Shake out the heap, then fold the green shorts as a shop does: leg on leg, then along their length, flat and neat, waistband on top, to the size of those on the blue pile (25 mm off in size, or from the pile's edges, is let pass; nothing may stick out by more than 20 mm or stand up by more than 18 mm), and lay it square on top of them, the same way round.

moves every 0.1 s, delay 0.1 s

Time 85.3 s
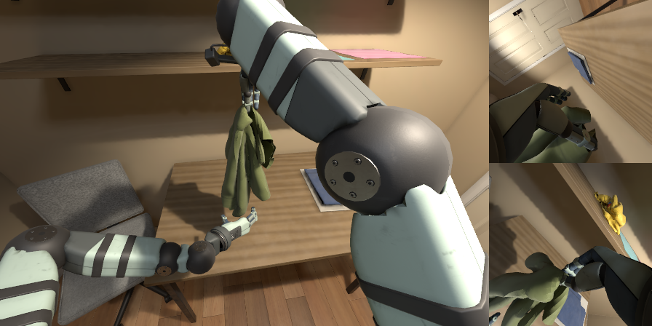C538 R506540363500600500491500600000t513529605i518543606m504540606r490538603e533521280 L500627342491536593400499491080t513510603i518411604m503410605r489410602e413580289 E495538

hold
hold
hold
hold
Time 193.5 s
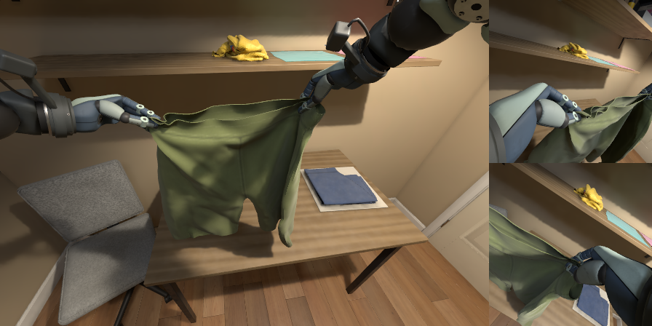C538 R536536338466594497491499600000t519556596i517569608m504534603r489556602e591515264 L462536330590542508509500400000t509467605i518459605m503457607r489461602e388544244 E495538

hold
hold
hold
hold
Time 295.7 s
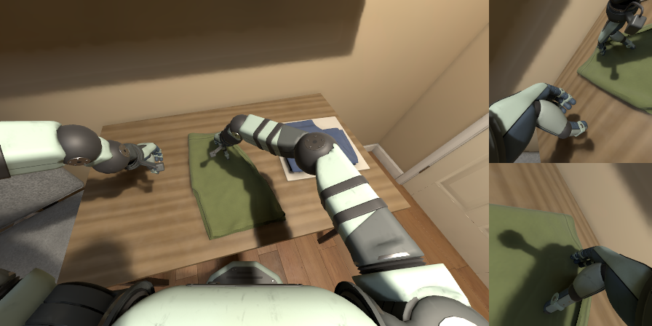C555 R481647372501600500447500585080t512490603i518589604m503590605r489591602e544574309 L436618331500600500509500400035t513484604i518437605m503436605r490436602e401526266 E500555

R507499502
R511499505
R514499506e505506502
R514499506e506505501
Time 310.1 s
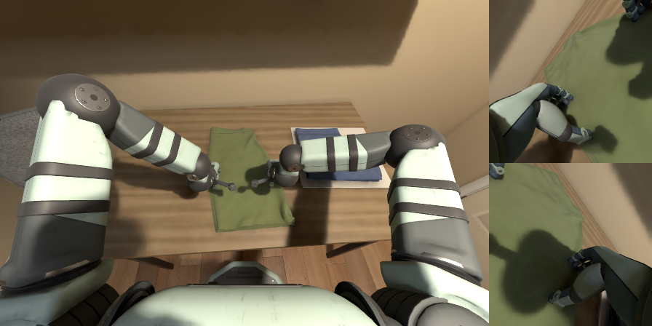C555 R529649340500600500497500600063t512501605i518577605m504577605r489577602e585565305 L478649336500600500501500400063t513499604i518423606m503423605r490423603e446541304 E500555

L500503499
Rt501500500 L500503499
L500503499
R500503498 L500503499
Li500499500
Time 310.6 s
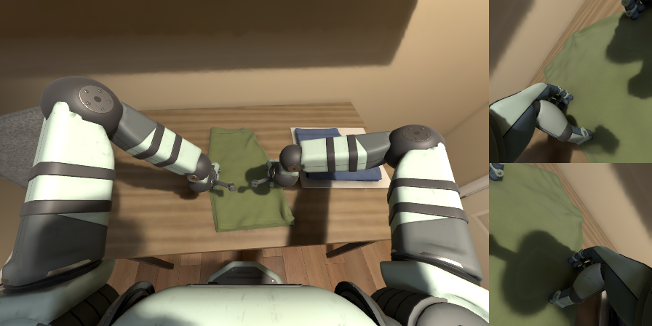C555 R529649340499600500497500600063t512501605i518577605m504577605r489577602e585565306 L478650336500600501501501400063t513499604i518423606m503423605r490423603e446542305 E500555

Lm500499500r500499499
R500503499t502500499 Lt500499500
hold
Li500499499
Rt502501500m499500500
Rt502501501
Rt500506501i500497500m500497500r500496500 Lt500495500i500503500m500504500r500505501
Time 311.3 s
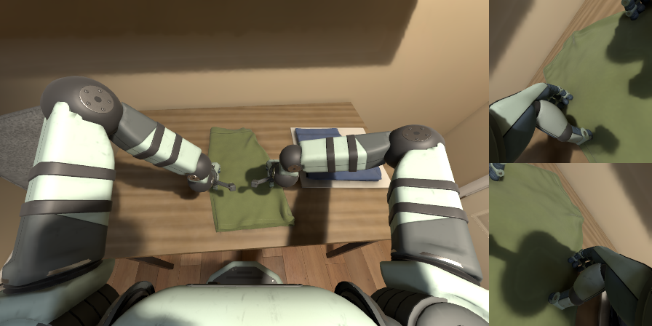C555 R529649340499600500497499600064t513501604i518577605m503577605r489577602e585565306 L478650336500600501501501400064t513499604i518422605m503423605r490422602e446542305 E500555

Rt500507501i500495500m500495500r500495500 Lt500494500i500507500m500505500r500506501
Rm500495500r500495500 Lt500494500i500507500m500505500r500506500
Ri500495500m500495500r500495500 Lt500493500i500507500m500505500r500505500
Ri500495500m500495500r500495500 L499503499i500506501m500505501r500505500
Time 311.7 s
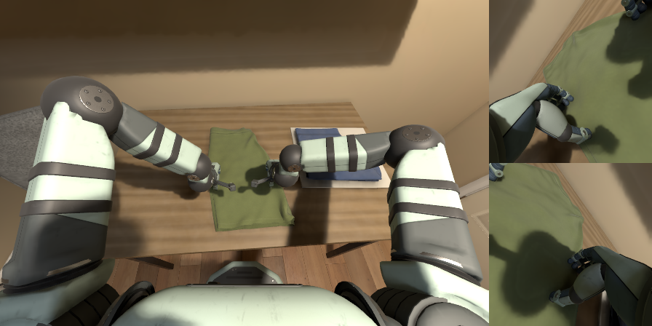C555 R529649340499600500497500600057t512504604i518574605m503573605r489572602e585565306 L478650336500600500501500400056t512496604i518429605m503427605r490429602e446542305 E500555

Ri500494500m500495500r500495500 Lt500494501i500506501m500505501r500505500
Rt500505500i500494500m500495500r500495500 Lt500493500i500505500m500505500r500505500
Rm500495500r500495500 Li500505500m500505500r500505500
Ri500495500m500495500r500495500 Li500505500m500505500r500505500
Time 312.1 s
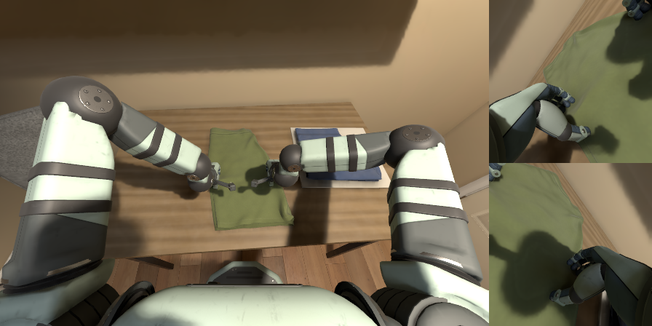C555 R529649340499600500497500600051t512505604i518570605m503568605r489565602e585565306 L478650336500600501501501400047t512492604i518433605m503432605r490435602e446542305 E500555

Rt501505500i500495500m500495500r500495500 Lt500494500i500505500m500505500r500505500
Rt501505500i500495500m500495500r500495500 Li500505500m500505500r500505500
Rt501505500i500495500m500495500r500495500 L499503498t500494500i500506500m500505500r500505500
Rt500506500i500495500m500495500r500495500 Li500506500m500505500r500505500
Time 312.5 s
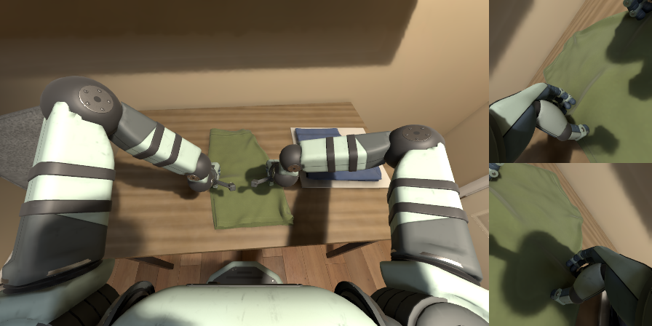C555 R529649340499600500497500600045t512507604i518566605m503563605r489559602e585565306 L478650336500600501501501400040t512490604i518438606m503436605r490440602e446542305 E500555

Ri500495500m500495500r500495500 Lt501494500i500506500m500505500r500506500
Rt500506500i500495500m500495500r500495500 Li500506500m500505500r500506500
Rt500506500i500495500m500495500r500495500 Lt500494500i500507499m500505500r500506500
Rt501506500i500496500m500495500r500495500 Li500507499m500505500r500506500
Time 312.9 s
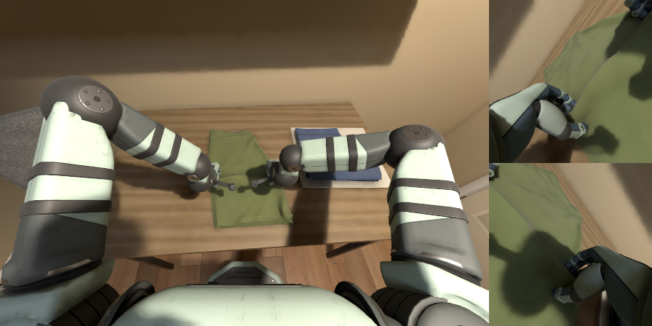C555 R529649340499600500497500600036t512510604i518561605m503558605r489553602e585565306 L478650336500600501501501400031t512487604i518444606m503442605r490446603e446542305 E500555

Rt501506500i500496500m500495500r500495500 Lt500494500i500506500m500505500r500506499
Rt500506500i500496500m500495500r500494500 Lt500494500i500505500m500505500r500507499
Rt500507500i500496500m500495500r500494500 Lt500493500i500506500m500505500r500506499
Rt500507500i500496500m500494500r501494500 Lt500493500i500507500m500505500r500506500
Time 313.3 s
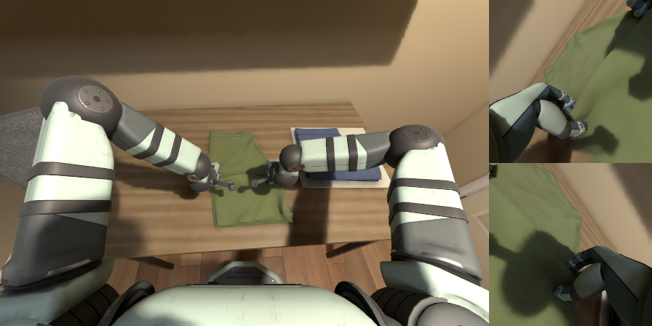C555 R529649340499600500497500600028t512514605i517556605m503553605r489546603e585565306 L478650336500600501501501400023t512485605i518449606m503449605r489453602e446541305 E500555

Rt500507500i500496500m500494500r501494500 L500503499t500495499i500507499m500505500r500506500
Rt500508500i500496501m500494500r500494499 Lt500498500i500508499m500505500r500506500
Rt500508500i500496501m500494500r500495499 L499503498i500508499m500505500r500507499
Rt500509499i500495500m500494499 L499503498i500507499m500505500
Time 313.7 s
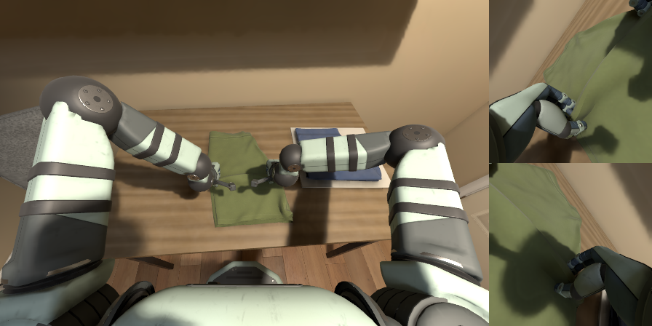C555 R529649340499600500497500600017t512519605i517551606m503547606r489540602e585565306 L478650336500600501501501400017t512484605i518455606m503454605r489458603e446541305 E500555

Rt500510499i500493499m500493499 Li500507498m500505500
R501503498t500505499m500494499 Lm500505500
Ri500494500m500494500 Lt500492499i499502499m500502499
Lt501479496i498508497m500504498
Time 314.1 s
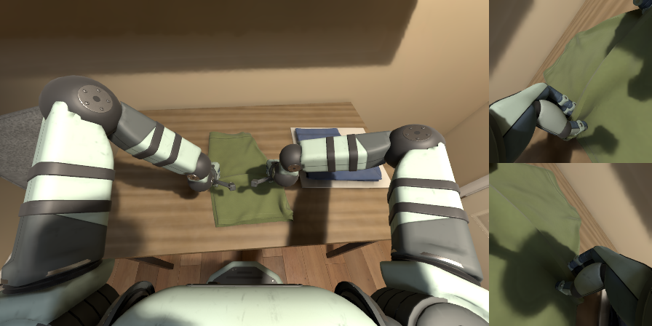C555 R529649340499600500497500600010t512521605i518545606m503542606r489539602e585565306 L478650336500600501501501400012t512484605i518460605m503459606r489461603e446541305 E500555

Ri500494499m501498499 Lt503468490i497514493m501507496
Rt501511498m501495497 Lt504462485i497518490m501510495
Rt502523494i499489496m501492496
Rt504533487i498483492m501489494
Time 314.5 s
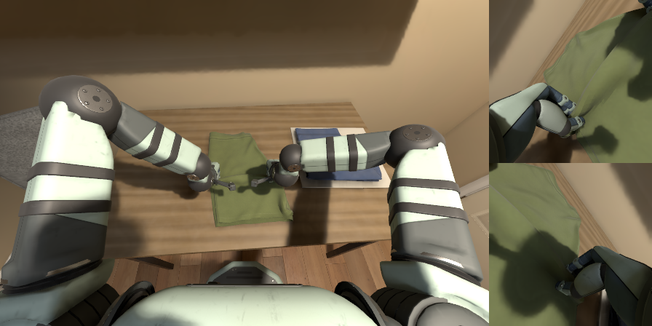C555 R529649340499600500497500600006t512523605i518542605m503541606r489539602e585565306 L478650336500600501501501400004t513476604i518460605m505459605r489461603e446541305 E500555

Rt504535484i498481490m502488493 Lt504467485i496519489m499511494
L500503498t504467485
R501504498
Ri498481490 Lt504466485m500511494
Rt505533485 Lm500512494
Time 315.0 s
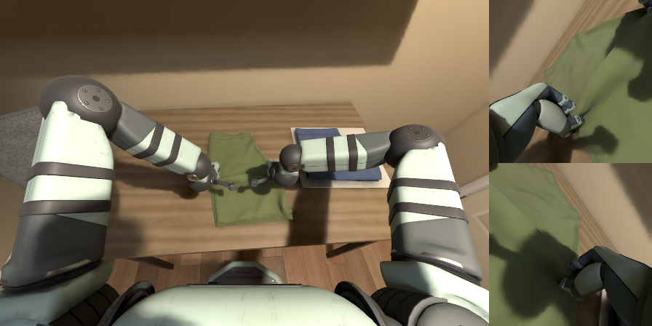C555 R529649340499600500497500600002t512526604i517542605m503541606r489539602e585565306 L478650336500600501501501400003t513476604i518460605m504459606r489461603e446541305 E500555

R501503499
hold
Lt504466484
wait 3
R501500498 L499500498
R501496498 L499496498
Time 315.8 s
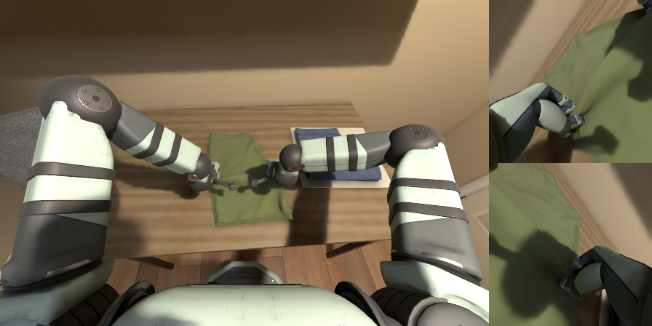C555 R529649340499600500497500600002t512526604i518542605m503541606r489539602e585565306 L478649336500600501501501400003t513475604i518460605m503460606r489461603e446541304 E500555

R501490499 L499490498
R500484498 L499485498
R500482498 L499483498
R500482498 L499483499
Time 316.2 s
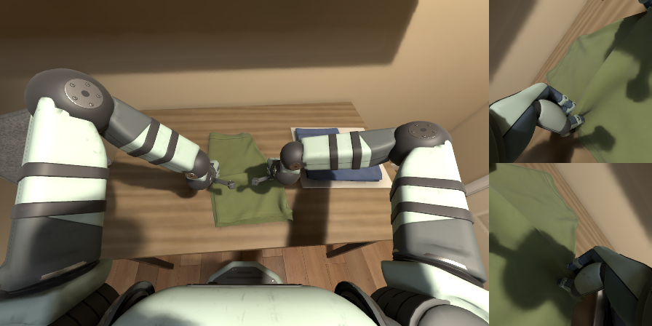C555 R529644339500600500497500600002t512526604i518542605m503541606r489539602e586561304 L478645336500600500501500400002t513475604i518460605m503460606r489461603e445536301 E500555

R500482499 L499483500
R500483499 L500483500t503466484
R500484499 L500483499
R500484499 L499483499
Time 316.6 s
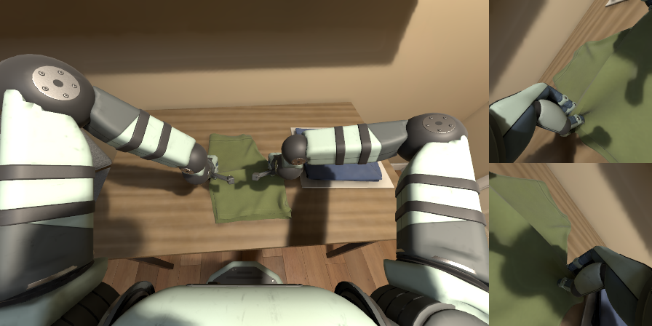C555 R529637339500600500497500600002t512526604i518542605m503541606r489539602e586555304 L478638336500600500501500400002t513475604i518460605m503460606r489461603e443530298 E500555

R500486498e502495498 L499486499
R500489499 L499491499
L500495499
hold
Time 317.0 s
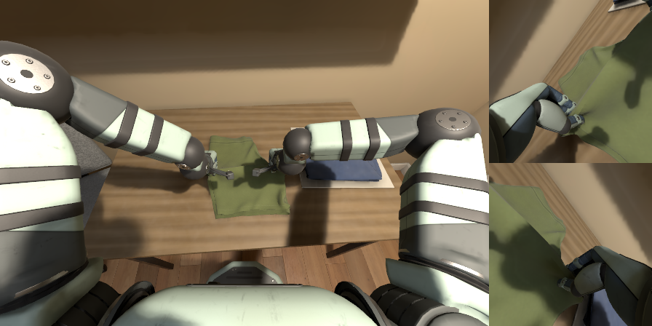C555 R529632339500600500497500600002t512526604i518542605m503541606r489539602e587553303 L478633336500600500501500400002t513475604i518460605m503460606r489461603e442527296 E500555

hold
hold
R500494498501500500500 L500494498
R500488498e499488497 L500488498501500500500
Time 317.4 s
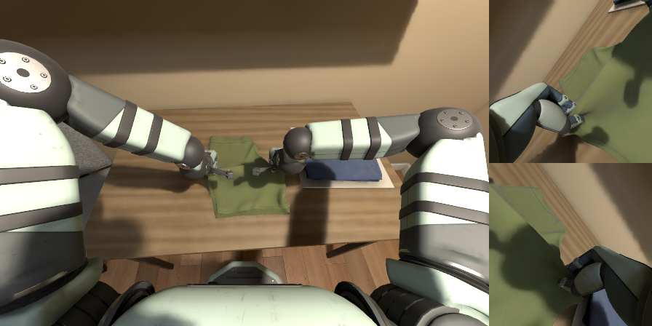C555 R529631339500600500497500600002t512526604i518542605m503541606r489539602e587553302 L478632336500600500501500400002t513475604i518460605m503460606r489461603e442526295 E500555

R500482498502500500500e497480495 L499482498502500500500
R500477498503500500500e498480494 L499478498503500500500
R500475498503500500500e497480493 L500476499503500500500
R500476498503500500500e497477491 L500476499503500500500
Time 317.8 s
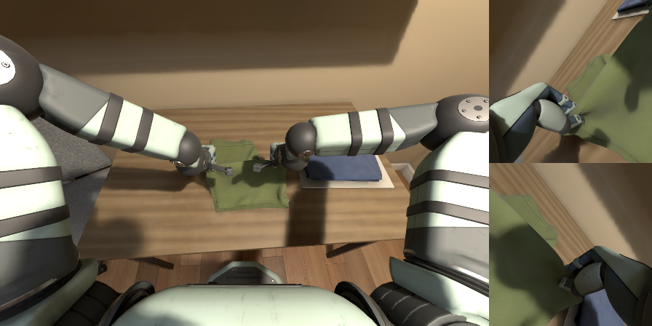C555 R530622339500600504497496600002t512526604i518542605m503541606r489539602e586543300 L478623336500600504500504400002t513475604i518460605m503460606r489461603e441521290 E500555

R500476499503500500500e498479491 L500475499503500500500
R500476498502500500500e498480490 L500476499502500500500
R500476498502500500500e498478488 L500476499502500500500
R500475499503500500500 L500476499503500500500
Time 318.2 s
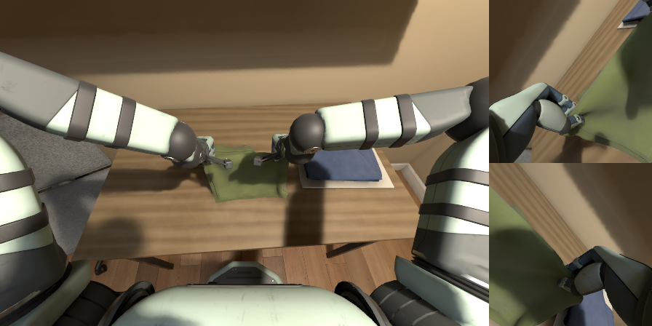C555 R530612339500600508497492600002t512526604i518542605m503541606r489539602e585533295 L478612336500600508500508400002t513475604i518460605m503460606r489461603e439515284 E500555

R500475499503501500500 L500476498503500500500
R500476498503501500500 L500476498503500500500
R500477498503500500500 L500476499503500500500
R500476499503500500500e501486488 L500476499503500500500
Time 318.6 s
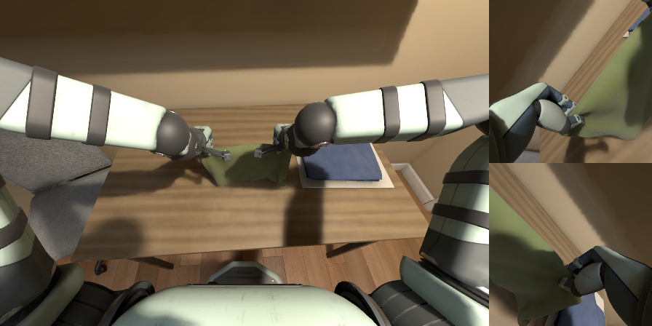C555 R530601339500599512498488599002t512526604i518542605m503541606r489539602e586527291 L478602336500599512501512401002t513475604i518460605m503460606r489461603e437510277 E500555

R500475499504500500500e498482486 L500476499503500500500
R499475499505500500500e499484486 L499475499504500500500
R499474499505500500500e500488488 L499474500505500500500
R500474500505501500500e501491490 L500474501506500500500
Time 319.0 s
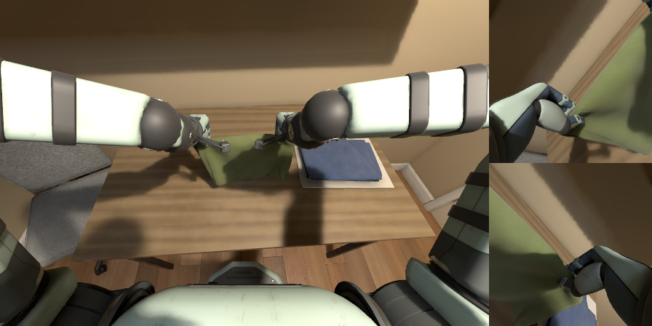C555 R530590339500598519498481598002t512526604i518542605m503541606r489539602e585520284 L478591337500598518500518402002t513475604i518460605m503460606r489461603e435506270 E500555

R500474501505501500500e501491490 L500473502506500500500e495496490
R500474502505501500500i497480490e499488487 L500474503506500500500e492500494
R500476503506501500500e497486485 L500477504506500500500e490503499
R500479503506500500500t504533484e498490488 L499479505505500500500e490505503
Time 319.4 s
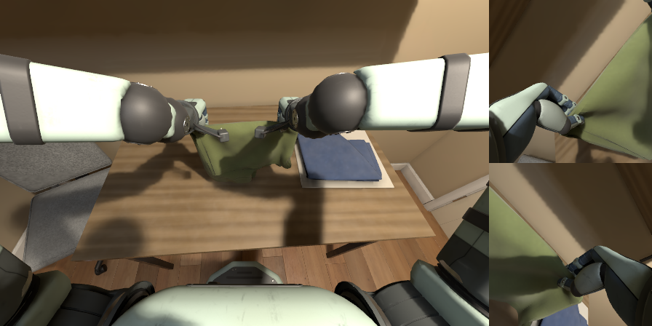C555 R530580341500596527499473596002t512526604i518541605m503541606r489540602e584515279 L478580339500596527500527404002t513475604i518460605m503460606r489461603e432505266 E500555

R500483504506500500500 L499482506505500500500e491506506
R501486507505501500500 L500486508506500500500e495504505
R501488511505500500500 L500488513506500500500e500503505
R500489515506500500500 L500489517505500500500
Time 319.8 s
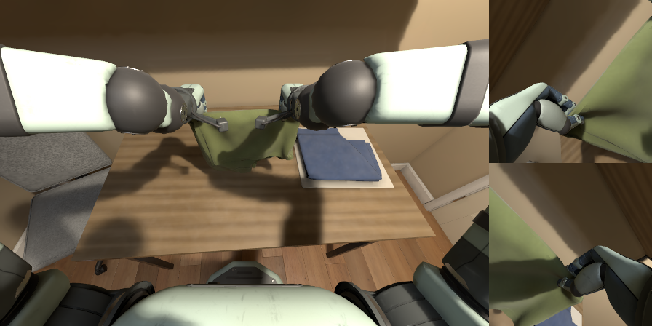C555 R530573345500594534499466594002t512526604i518541605m503541606r489540603e585513277 L478574344500594535500535406002t513475604i518459605m503460607r489461603e429507268 E500555

R500491519506500500500 L500491520505500500500
R500492521505500500500 L499492522505500500500
R501494519504500500500 L500494520505500500500
R501497513503500500500 L500497514
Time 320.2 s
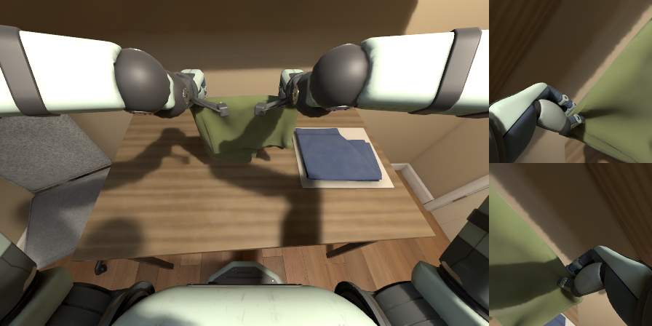C555 R530570354500591541499459591002t512526604i518541605m503541606r489540603e584515279 L478571354500591541500541409002t513475604i518459605m503460607r489461603e430509271 E500555

R501498506 L500498506502500500500
hold
R500499498501500500500
hold
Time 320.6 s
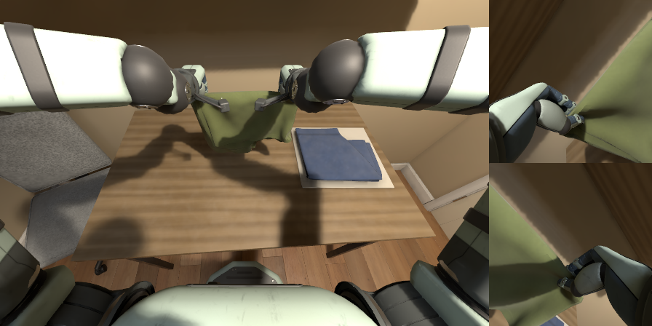C555 R530570356500591542499458591002t512526604i518541605m503541606r489540603e583515280 L478571355500591542500542409002t513475604i518459605m503460607r489461603e431509272 E500555

hold
hold
R500499498
hold
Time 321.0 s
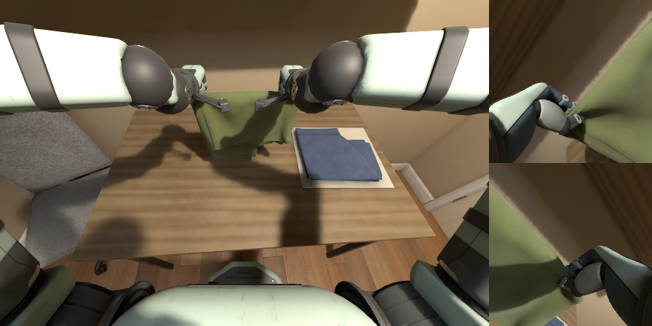C555 R530570356500591543499457591002t512526604i518541605m503541606r489540603e583515280 L478571356500591542500542409002t513475604i518459605m503460607r489461603e431509272 E500555

hold
hold
hold
hold
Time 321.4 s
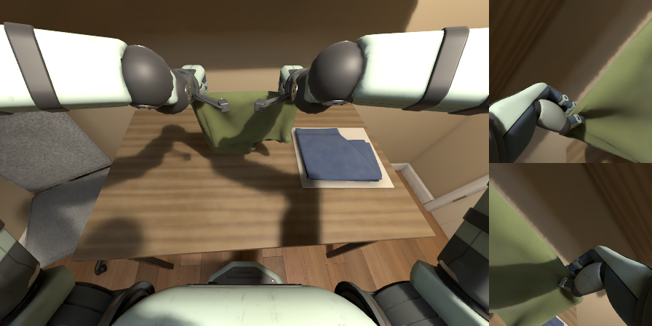C555 R530570356500590543499457590002t512526604i518541605m503541606r489540603e583515280 L478571356500591542500542409002t513475604i518459605m503460607r489461603e431509272 E500555

hold
hold
hold
hold
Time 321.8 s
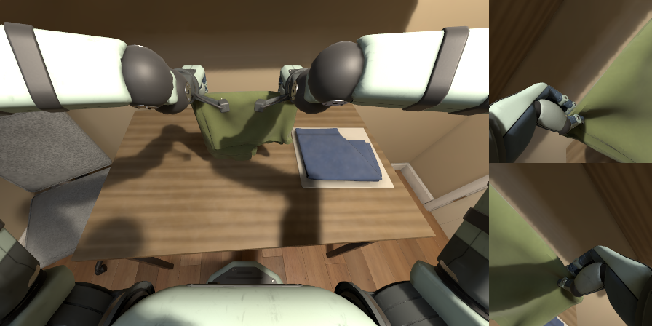C555 R530570356500590543499457590002t512526604i518541605m503541606r489540603e583515280 L478571355500591542500542409002t513475604i518459605m503460607r489461603e431509272 E500555

hold
hold
hold
hold
